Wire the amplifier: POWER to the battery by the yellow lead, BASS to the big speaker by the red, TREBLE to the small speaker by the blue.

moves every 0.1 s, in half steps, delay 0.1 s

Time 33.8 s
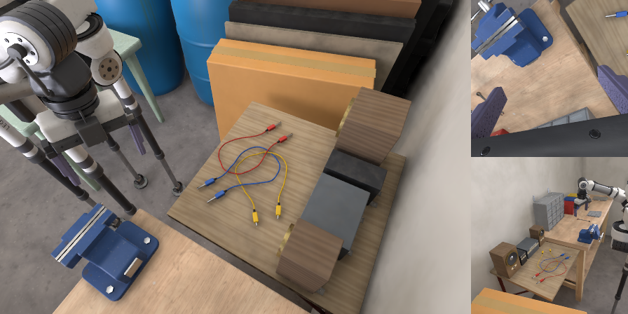C555 R438600319498599483581511557110e356578339

hold
R501500497
R505502491497502497500
R514504481489504494500
R525504471483504490500e500500500
R535504458477506486500e501496502
R544502448471506482500e499496503
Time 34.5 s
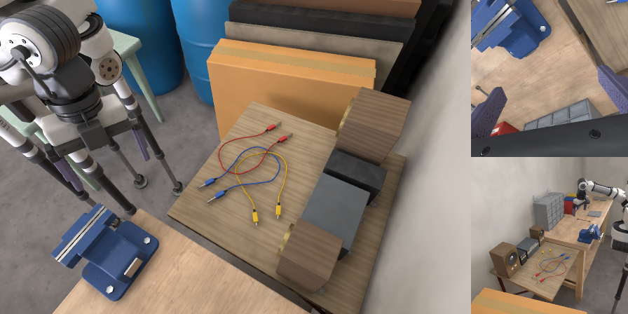C555 R440600316501597478583512555110e356578338

R551496439463504478500
R558486431457500474500e498500501
R566474428453496469500e496498501
R572462432448492467500e498500501
R577452441444486469500e498500501
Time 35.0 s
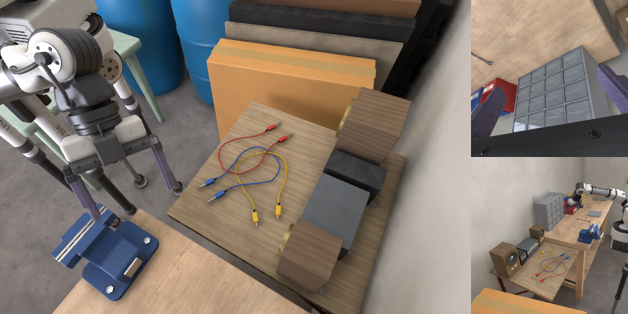C555 R456598298521581445587511549110e357578338

R582442456444478469500e498502501
R585432476442472469500e498502501
R588430499443464471500e498502501
R590434524445458477500e496502500
R586442547447454480500e499504498
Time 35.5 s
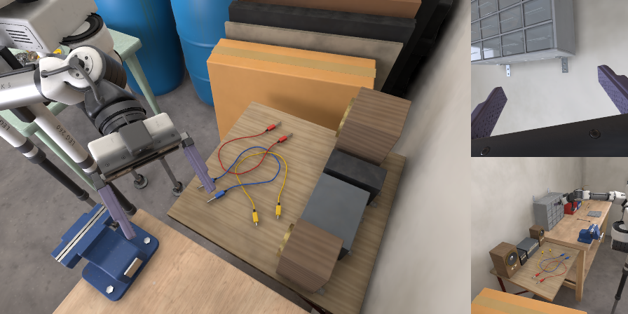C555 R478582289553534423578515561110e357577338

R582454568449450486500e497504499
R574470587452448493500e498500501
R563486597458448498500e497504499
R552502602462450502500e497506499
R542516598466454507500e499504498
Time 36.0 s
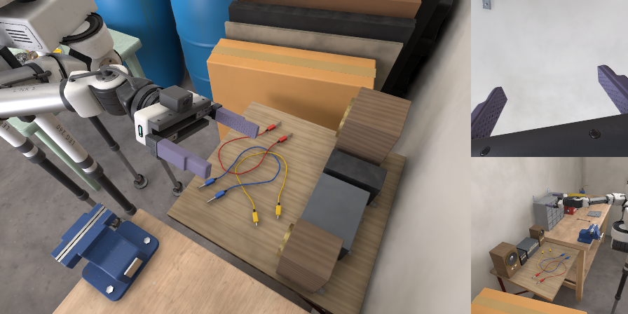C555 R499571308586497448548540578110e357577338

R531526593471458509500e499504498
R520530582476462510500e502504499
R512530568480470510500e498502501
R508526553486478508500
R506520536490484506500e500498500
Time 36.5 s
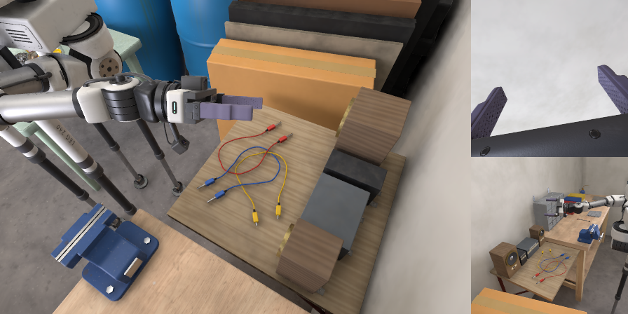C555 R506577330598495481518561577110e357577338

R502512521493490505500e501496502
Re498500501
R500500500500498500500
hold
R500500500
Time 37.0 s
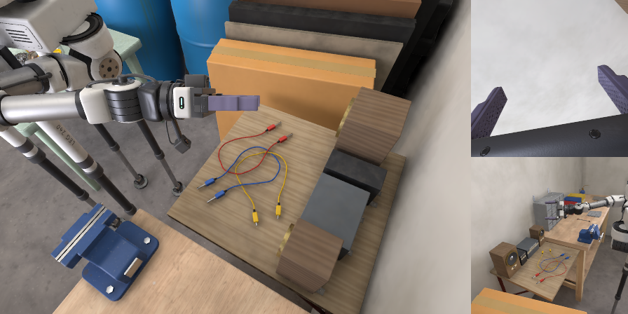C555 R507581336600499491507567574110e357578338

hold
R504502505500498500500
R512510514499492503500e511496496
R523522531499484507500e524494490
R533534549497474510500e534500482
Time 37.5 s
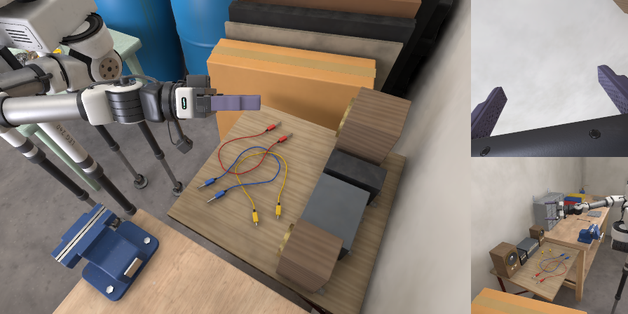C555 R508582338600499494505567574110e358578337

R538550562495468515500
R541570574492462523500
R538588584490456530500
R531610589488454539500e576504474
R520630582485454547500e585506476
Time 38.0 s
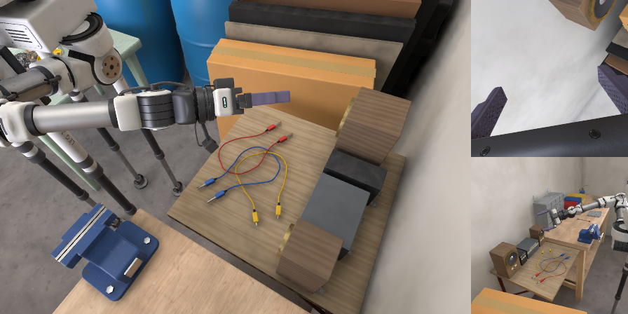C555 R518598356595518525470569566110e372578331

R506648569479458554500e591504480
R493658552470462560500e600502486
R481664527462468565500e605502492
R473660498456476567500e608502500
R468644470448484564500e607498509
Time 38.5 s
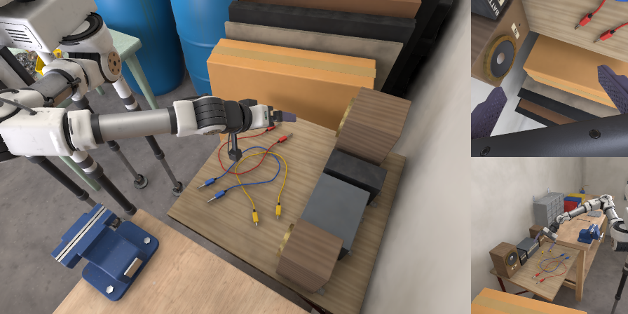C555 R519639372558568545418550530110e398581326

R468620446440490561500e603498515
R473592429436498554500e599500520
R482564419434502544500e591502523
R492538417434506533500e582498527
R499514423437508525500e574500528
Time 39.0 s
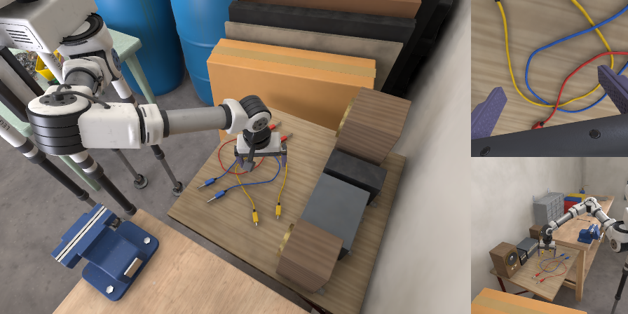C555 R512669357509600498401509508110e425582330

R505498433442508517500e562502527
R511488446452506511500e550502523
R510484459462504507500e538500519
R507486474474504504500e528502515
R506492487486502502500
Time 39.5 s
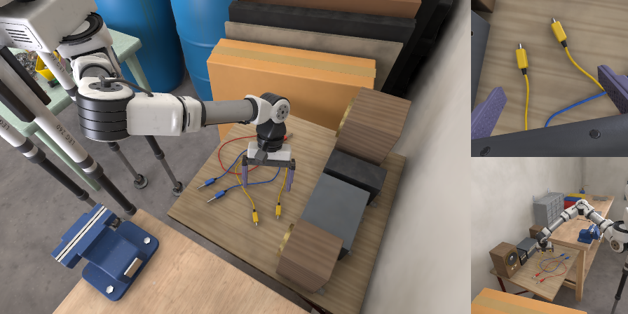C555 R514669340493587452401500513110e440582336

R503496497
hold
hold
hold
R506508489500500500460
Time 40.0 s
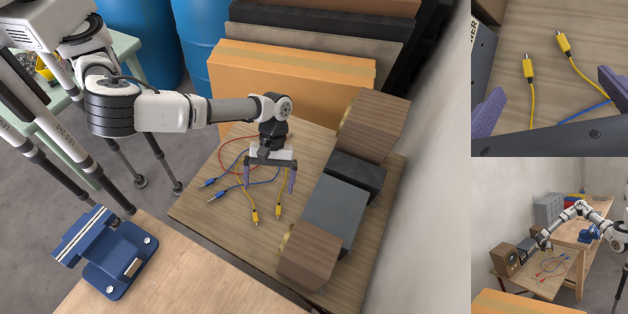C555 R514668339492584446401500514110e442582337

R514518477500502500460
R519522473500502500460
R519522473
R517520474499500498460
R517522474499502498460
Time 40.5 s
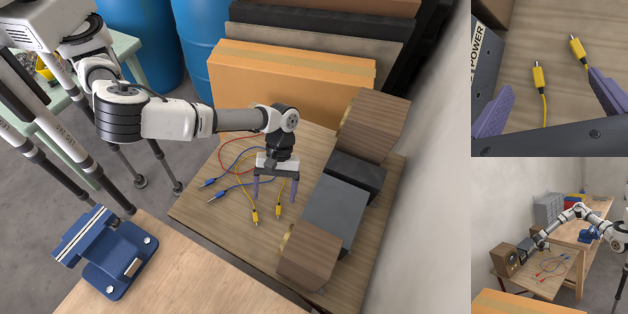C555 R518673332491584446401500516081e444586337

R516524476500502500460
R512526482500500500470
R506528489
R502526495
R499516498
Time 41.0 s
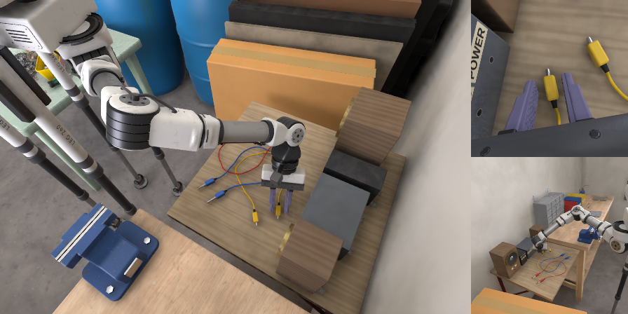C555 R522680327491584446401500517030e447592337

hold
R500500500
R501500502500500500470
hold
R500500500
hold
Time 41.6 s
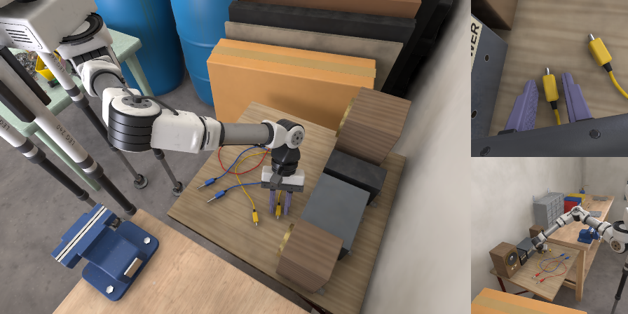C555 R522681328491584446401500516030e447593337

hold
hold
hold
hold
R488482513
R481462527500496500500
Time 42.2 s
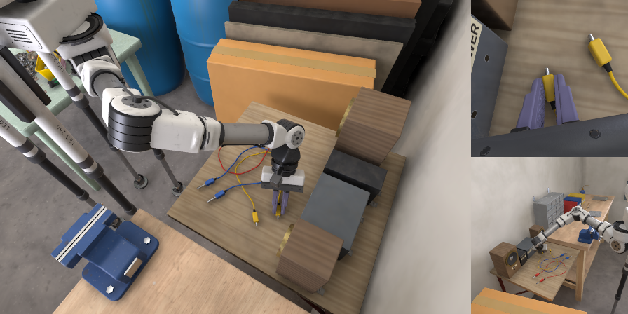C555 R521681328491584446401500516013e447593337

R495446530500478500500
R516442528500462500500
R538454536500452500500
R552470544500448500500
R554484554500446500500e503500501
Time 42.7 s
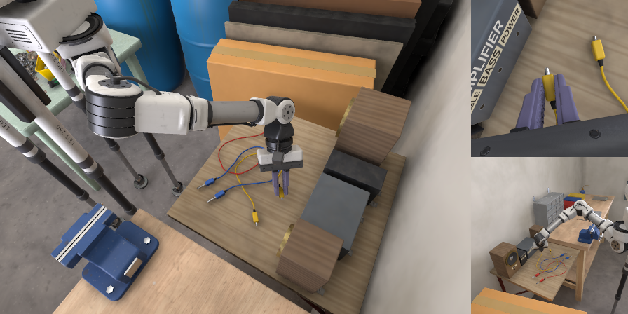C555 R525668337508584446401500486013e443583338

R545494559500446500500e498524490
R540500566502448499500e499522492
R538502567502448499500e501510497
R538504569500446500500
R541508565502448499500
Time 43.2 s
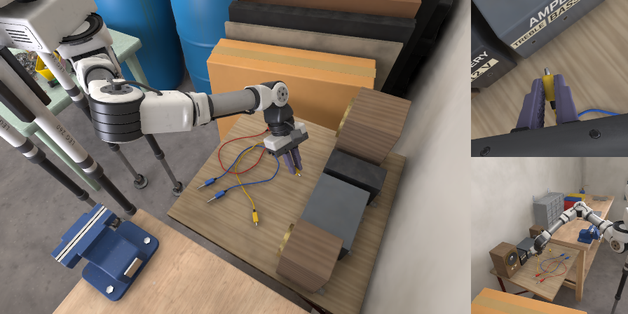C555 R537666354533584456420500440013e443585337

R548518550502452499500
R550528534502458499500
R542528518500474500500
R528522506500490500500
R515512500
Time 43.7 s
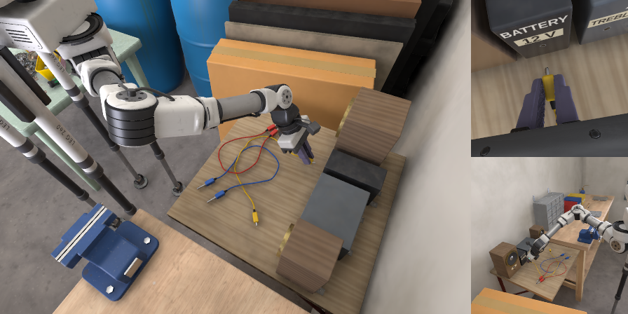C555 R549672364546584471446500416013e448590338

hold
hold
hold
R507498486500498500500
R517498474
R519500477500498500500
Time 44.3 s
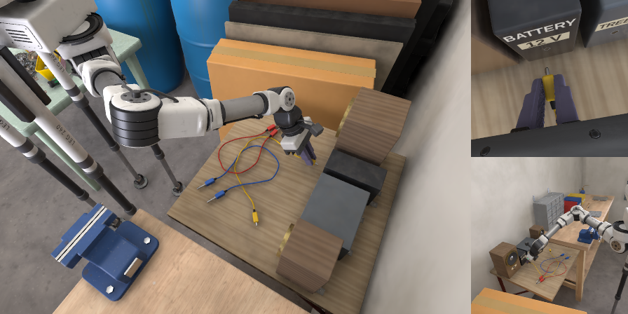C555 R550673363546584471447500415013e449592339

R518500486
R517500489
R517500489
R520502485
R524502484499500498500
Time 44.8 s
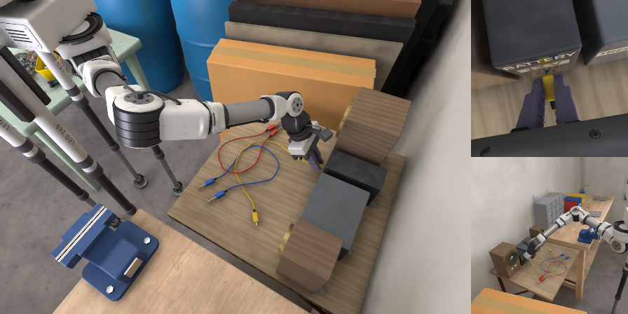C555 R555673360546584472448500415013e450593339

R520502485
hold
hold
R504502494
R497502499
R496502500
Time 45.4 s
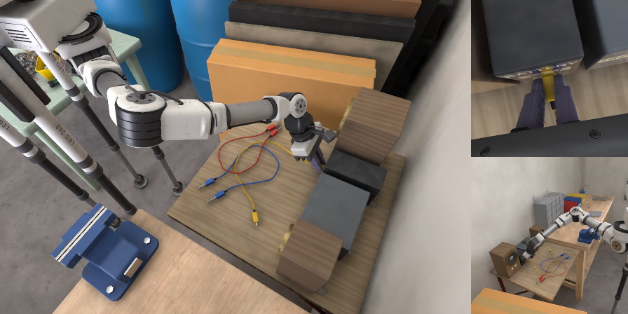C555 R556673359546584472448500414013e451593340

hold
hold
R496500500500500500517
hold
hold
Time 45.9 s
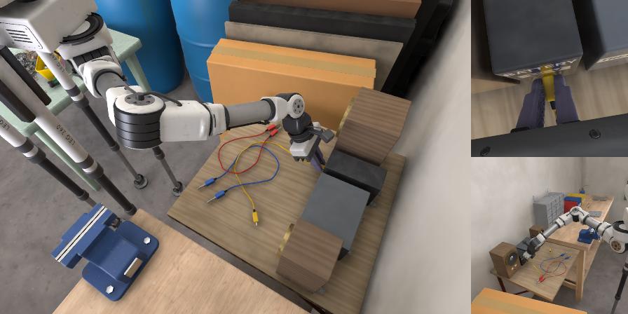C555 R556673359548583472449501414013e450593339

R496500500499502503500
R498500501
hold
hold
hold
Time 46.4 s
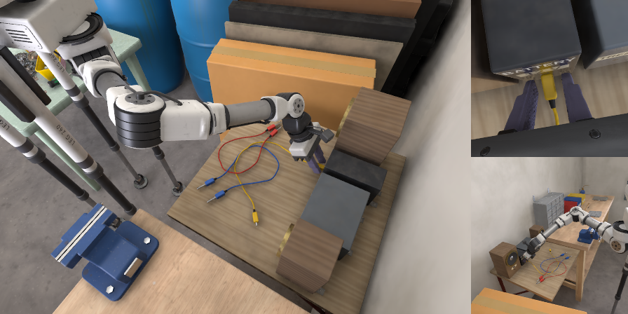C555 R555673359547584471448500415030e450593339

R482482509
R466464516500504500500
R455456501500516500500
R448460478500530500500
R439476460499540498500
